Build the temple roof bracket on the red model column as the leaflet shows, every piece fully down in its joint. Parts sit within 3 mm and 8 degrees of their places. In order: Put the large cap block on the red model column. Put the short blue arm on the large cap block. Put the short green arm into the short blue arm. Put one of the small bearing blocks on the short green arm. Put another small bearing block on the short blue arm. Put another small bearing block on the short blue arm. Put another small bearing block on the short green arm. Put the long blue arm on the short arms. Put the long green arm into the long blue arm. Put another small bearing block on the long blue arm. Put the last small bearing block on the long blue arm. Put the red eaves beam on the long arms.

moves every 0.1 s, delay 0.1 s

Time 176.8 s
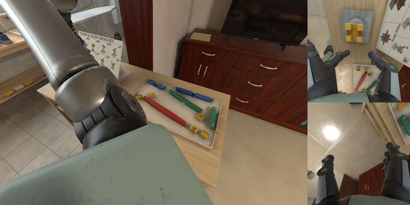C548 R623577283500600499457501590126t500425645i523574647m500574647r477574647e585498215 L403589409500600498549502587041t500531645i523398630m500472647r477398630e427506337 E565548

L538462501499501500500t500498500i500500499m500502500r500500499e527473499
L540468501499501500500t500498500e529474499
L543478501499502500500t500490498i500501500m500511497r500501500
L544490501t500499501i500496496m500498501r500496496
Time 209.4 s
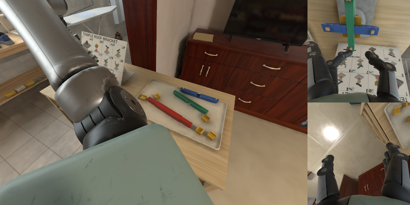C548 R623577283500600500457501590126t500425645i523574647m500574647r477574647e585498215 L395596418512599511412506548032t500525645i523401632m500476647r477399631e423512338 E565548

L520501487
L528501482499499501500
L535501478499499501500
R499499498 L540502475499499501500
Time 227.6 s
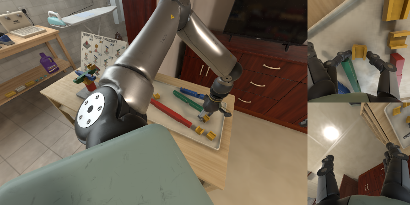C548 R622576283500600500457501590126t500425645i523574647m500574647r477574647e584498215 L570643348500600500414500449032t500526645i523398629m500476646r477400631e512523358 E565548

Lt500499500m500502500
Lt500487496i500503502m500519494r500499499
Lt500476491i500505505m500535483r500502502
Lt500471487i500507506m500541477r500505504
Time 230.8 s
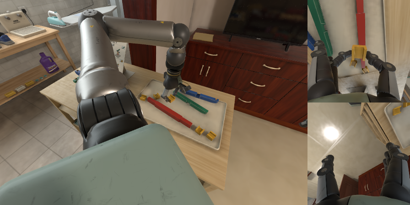C548 R622577283500600500457501590126t500425645i523574647m500574647r477574647e584498215 L519617364501600500425500434028t500524644i523412641m500478646r477422645e446534363 E565548

L471492507501497501500e479468482
L469492507501497500500e481462477
L465492508500496500500e480457471
L457489512500496500500e478461466
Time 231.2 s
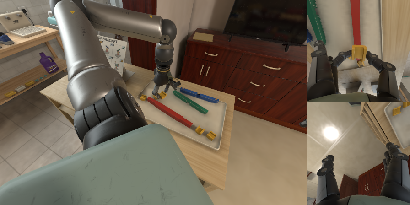C548 R622576283500600500457501590126t500425645i523574647m500574647r477574647e585498215 L506614368500600500428500431028t500524644i523412641m500478646r477422645e437517353 E565548

L451487514500495500500e474471465
L449487514500495500500e472484468
L449487513500495500500e474490470
L449487514500495500500
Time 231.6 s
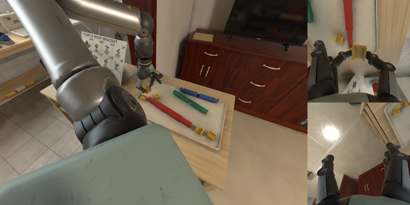C548 R622576283500600500457501590126t500425645i523574647m500574647r477574647e585498215 L484609375501600500433501426028t500524644i523412641m500478646r477422645e425508337 E565548

L449487514500495500500
L450488513500495500500
L449487513500495501500
L449487514500495501500e487503485
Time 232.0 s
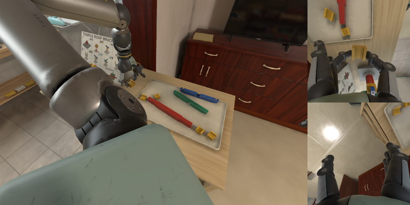C548 R623576283500600500457501590126t500425645i523574647m500574647r477574647e585498215 L462604381501600500439501421028t500524644i523412641m500478646r477422645e419503325 E565548

L449487514500495500500e487506488
L449488514500494500500
L449487513501494501500
L450487513501495501500
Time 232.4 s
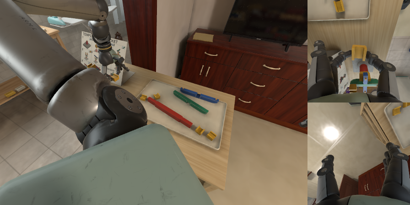C548 R623576283500600500457501590126t500425645i523574647m500574647r477574647e585498215 L440599388501600500446501416028t500524644i523412641m500478646r477422645e415504320 E565548

L451487513500495501500
L453488512500495500500
L457490511500496500500
L463493510501497501500
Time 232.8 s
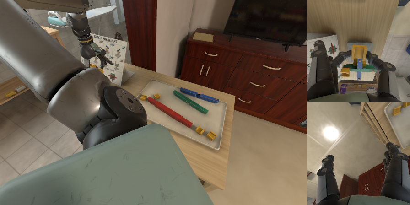C548 R623577283500600500457501590126t500425645i523574647m500574647r477574647e585498215 L420595394501600500452501412028t500524644i523412641m500478646r477422645e416502320 E565548

L470498508501497501500
L478505505
L486508502500499500500
L493508501500499500500
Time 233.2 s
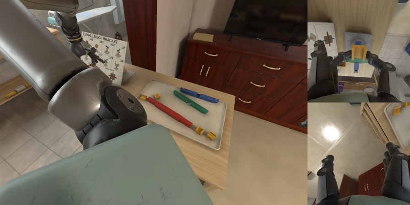C548 R623577283500600500457501590126t500425645i523574647m500574647r477574647e585498215 L410596397501600500455501411028t500524644i523412641m500478646r477422645e417504323 E565548

L497506499
L499504498
hold
L500500499
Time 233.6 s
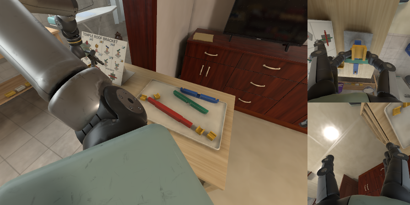C548 R623577283500600500457501590126t500425645i523574647m500574647r477574647e585498215 L409599398501600500455501411028t500524644i523412641m500478646r477422645e416505323 E565548

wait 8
L499499498
hold
L500499498
hold
hold
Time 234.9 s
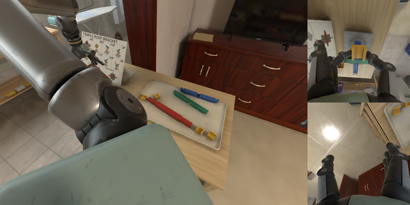C548 R623577283500600500457501590126t500425645i523574647m500574647r477574647e585498215 L409599397501600500455501411028t500524644i523412641m500478646r477422645e416506323 E565548

hold
L500500499
L500502500
L500503500500501500500
L500504500
L500504500
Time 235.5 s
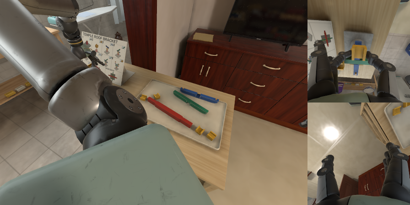C548 R623577283500600500457501590126t500425645i523574647m500574647r477574647e585498215 L409600398501600500455501411028t500524644i523412641m500478646r477422645e416506324 E565548

L500503500
L500503500
L500503499501501500500
L500503498t500481493
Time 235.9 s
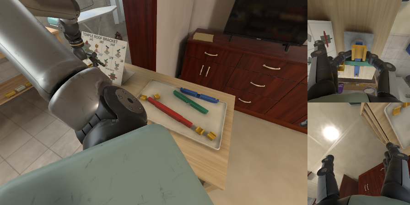C548 R623577283500600500457501590126t500425645i523574647m500574647r477574647e585498215 L409602399501600500454501411028t500524644i523412641m500478646r477422645e415507325 E565548

L499503498
L499503499
L499503499
hold
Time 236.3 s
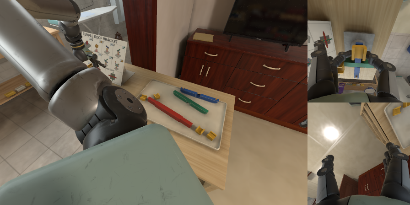C548 R623576283500600500457501590126t500425645i523574647m500574647r477574647e585498215 L409604399501600501453501411028t500524644i523412641m500478646r477422645e415508325 E565548

hold
hold
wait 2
Lt500489497m500517494
Lt500499500i500499500m500502500
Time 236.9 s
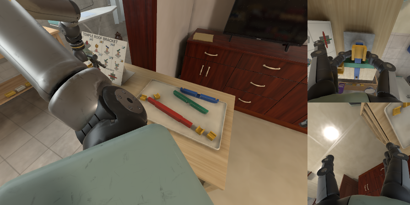C548 R623577283500600500457501590126t500425645i523574647m500574647r477574647e585498215 L409604399501600501453501411028t500524644i523412641m500478646r477422645e415508325 E565548

Lt500501500m500499500
hold
Lt500501500
Lt500501500i500501501m500500499
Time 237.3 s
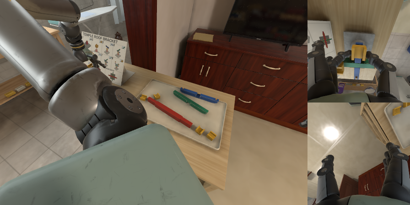C548 R623577283500600500457501590126t500425645i523574647m500574647r477574647e585498215 L409604399501600501454501411032t500526644i523412640m500476646r477422645e415508325 E565548

Lt500505500i500502502m500496500
Lt500507500i500493495m500493500r500488494
Lt500507500i500489492r500486492
Lt500504500r500483490
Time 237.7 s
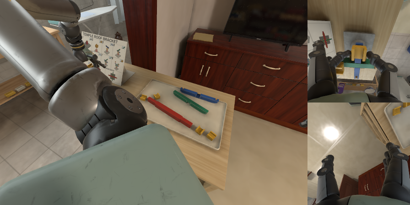C548 R623577283500600499457501590126t500425645i523574647m500574647r477574647e585498215 L409604399501600501453501411042t500531645i523408638m500471646r477414641e415508325 E565548

Lt500501500i500492494m500499500r500487491
Li500495495r500489492
Li500496496r500493494
Li500496496r500495496
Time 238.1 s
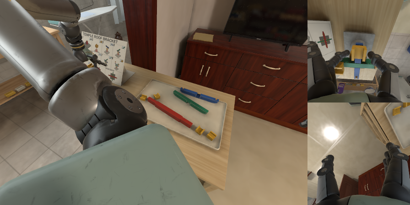C548 R623577283500600500457501590126t500425645i523574647m500574647r477574647e585498215 L409604399501600501453501411045t500532644i523401633m500469646r477401632e415508325 E565548

Li500498498
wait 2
L500495499i500498498
L500490499
L499481498
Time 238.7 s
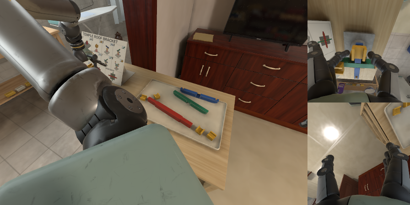C548 R623577283500600499457501590126t500425645i523574647m500574647r477574647e585498215 L409603399501600501453501411045t500532644i523404635m500470646r477397629e415507324 E565548

L500472498t500501501m500499501
L500464498
L500459499500500499500t500501500i500495496
L502461500
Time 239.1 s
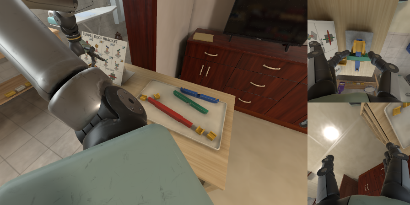C548 R623577283500600500457501590126t500425645i523574647m500574647r477574647e585498215 L409593398501600501453501411047t500533645i523405636m500469647r477397629e418503323 E565548

L504468500500502500500
L510477503500505500500i500496496
L518486506500508500500i500496497
L528493509500513500500
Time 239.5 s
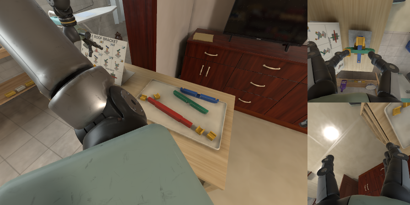C548 R623577283500600500457501590126t500425645i523574647m500574647r477574647e585498215 L413578400501600501449502414047t500533645i523401632m500468647r477397629e425495324 E565548

L538498512499518500500
L546500513500521500500
L552501512500524500500
L553504510500525500500e520495514
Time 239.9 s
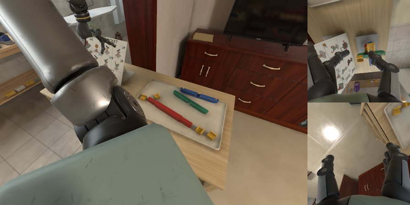C548 R623577283500600499457501590126t500425645i523574647m500574647r477574647e585498215 L430577405501600500427501432047t500533645i523398629m500468647r477397629e432493329 E565548

L553509507500524500500e519498514
L554513505500524500500e516501514
L553514503500525499500
L552513500500525499500
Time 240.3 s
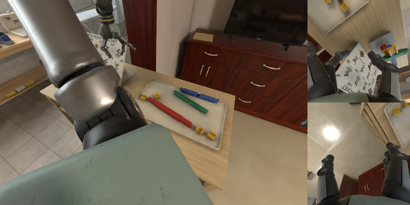C548 R622576283500600500457501590126t500425645i523574647m500574647r477574647e585498215 L451581409500600500409500459047t500533645i523397629m500468647r477397629e438492333 E565548

L554514497501525499500
L553514494501524500500
L553514492500525500500
L553514490500525499500
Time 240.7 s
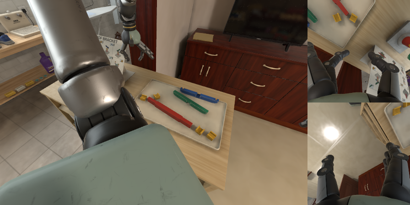C548 R622576283500600500457501590126t500425645i523574647m500574647r477574647e585498215 L478589408500600499400500501047t500533645i523397629m500468647r477397629e447493340 E565548

L552515487500525499500
L551515484500526500500e526500511
L550515482500526500500e528499510
L550514479500526499500
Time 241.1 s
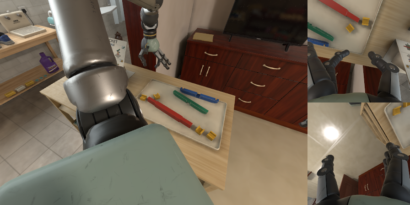C548 R622576283500600499457501590126t500425645i523574647m500574647r477574647e585498215 L500596402500600499408500539047t500533645i523397629m500468647r477397629e458493345 E565548

L549515476500526499500e523507512
L548515474501526499500e522510513
L545515472501526500500e525507511
L544515469500527500500e527507511
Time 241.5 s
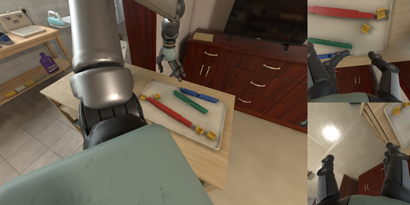C548 R622576283500600500457501590126t500425645i523574647m500574647r477574647e584498215 L519602393500600499427500568047t500533645i523397629m500468647r477397629e465495349 E565548

L543516467500527499500e528509510
L541516465500527499500e527511510
L540515462500528500500e528512509
L537515461500527500500e528514509
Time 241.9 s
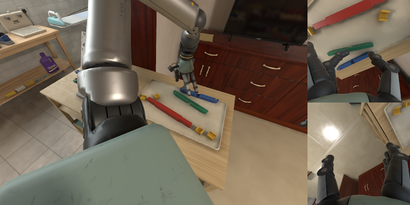C548 R622577283500600500457501590126t500425645i523574647m500574647r477574647e584498215 L540610377499600500465500594047t500533645i523397629m500468647r477397629e480500354 E565548

L535516459500527499500e529515508
L532516457499528499500e530513505
L530516455499528500500e532515505
L528516454500528499500e532518505
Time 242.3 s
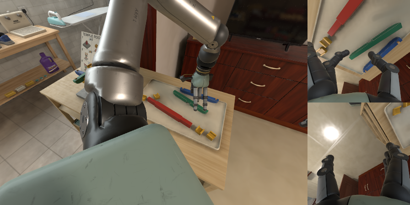C548 R622576283500600499457501590126t500425645i523574647m500574647r477574647e584498215 L555617360499600500507500600047t500533645i523397629m500468647r477397629e493505356 E565548

L525517452500528499500e533518502
L522517452500528500500e535515497
L519516453500527500500e536510492
L516514456499525499500e531511493
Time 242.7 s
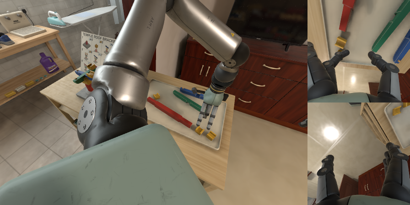C548 R622576283500600499457501590126t500425645i523574647m500574647r477574647e584498215 L566625340499600500548500588047t500533645i523397629m500468647r477397629e508511355 E565548

L512512462499522499500e526512494
L507510469500518500500e522508493
L505507475500513500500
L503504483500509499500
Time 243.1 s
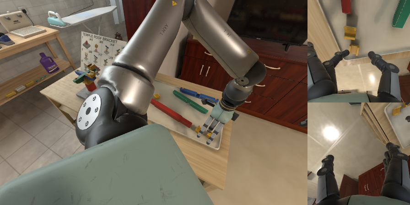C548 R622576283500600499457501590126t500425645i523574647m500574647r477574647e584498215 L570630325499600500572500569047t500533645i523397629m500468647r477397629e518514351 E565548

L501502490500505499500e506505500
L500501495500502500500e503506502
L500500498e502502500
hold
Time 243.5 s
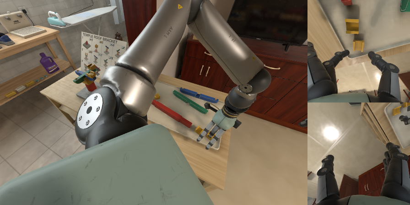C548 R622576283500600500457501590126t500425645i523574647m500574647r477574647e584498215 L571632321500600500577500564047t500533645i523397629m500468647r477397629e519516351 E565548

L500498499500500500500
L499499499
L499501499
L499505499
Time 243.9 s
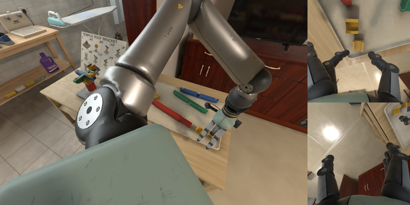C548 R622576283500600500457501590126t500425645i523574647m500574647r477574647e584498215 L571632321500600500577500564047t500533645i523397629m500468647r477397629e519516351 E565548

L498510500
L498514500500499500500
L498514500
L498514499t500499500m500502499e505513503
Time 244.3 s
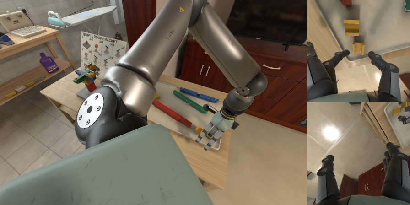C548 R622576283500600500457501590126t500425645i523574647m500574647r477574647e584498215 L571637321500600500576500565047t500533645i523397629m500468647r477397629e521519352 E565548

L499512499t500495500m500506499e505513503
L500509499t500492500m500509500e504510502
L500505499m500503500
L499503499t500492498i500502502m500511497r500501501
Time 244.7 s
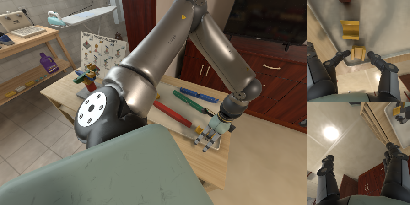C548 R622576283500600500457501590126t500425645i523574647m500574647r477574647e584498215 L571642321500600500576500565037t500529645i523397629m500474646r477397629e522523353 E565548

Lt500499500i500500501m500501500r500500499
hold
Lt500489498i500501501m500515496r500501501
Lt500478492i500504503m500532486r500502502
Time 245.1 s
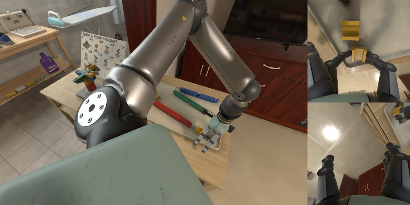C548 R622576283500600500457501590126t500425645i523574647m500574647r477574647e584498215 L571642322500600500576500565033t500526644i523398630m500476646r477400631e522523353 E565548

Lt500470487i500507506m500541477r500504504
Lt500474488i500507506m500538480r500507505
Lt500475490i500506505m500536482r500507506
Lt500477491i500506505m500534484r500507505
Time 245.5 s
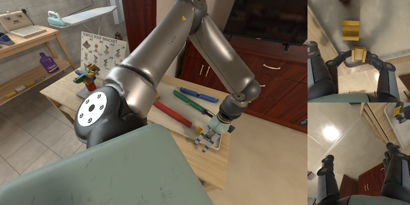C548 R622576283500600500457501590126t500425645i523574647m500574647r477574647e584498215 L571642322500600500576500565027t500523644i523405635m500478646r477406636e522523353 E565548

Lt500478491i500505504m500533484r500507504
Lt500479492m500532485r500506504
Lm500532486r500505503
Li500501501r500505503
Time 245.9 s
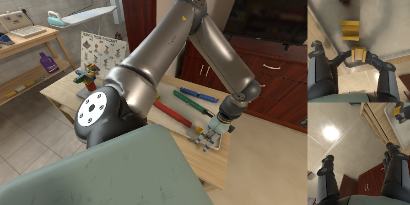C548 R622576283500600500457501590126t500425645i523574647m500574647r477574647e584498215 L571642322500600500576500565028t500523644i523411640m500478646r477413641e522523353 E565548

hold
L500495498t500480493m500531486r500502501
L500490498r500502501
L499482499m500530487
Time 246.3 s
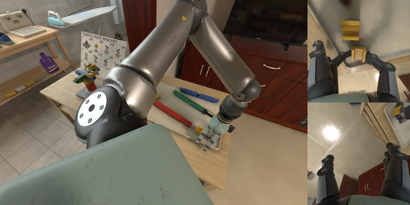C548 R622576283500600499457501590126t500425645i523574647m500574647r477574647e584498215 L571642321500600500576500565028t500523644i523411640m500478646r477417643e522522353 E565548

L499475501t500481493
L499473506
L498474514500499500500m500529487r500501500
L495477526500498500500
